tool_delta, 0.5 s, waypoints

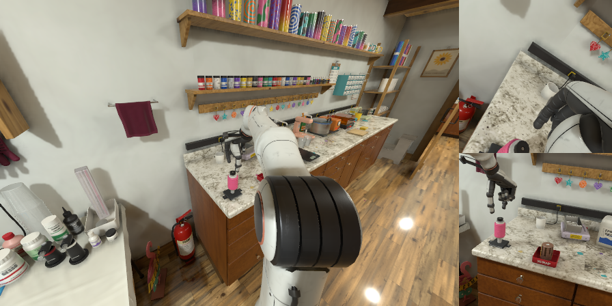R 17 393 660, -1 100 0, -42 0 91, 45, tips 21 22 177, 22 112 178, 9 63 101, -14 58 90, -30 55 81. Base. Camera 599, 0 45 89, 100 0 0

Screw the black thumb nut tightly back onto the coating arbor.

R520429456500500500501t500499500i500501500m500499504r500499503l500501503 B500500500
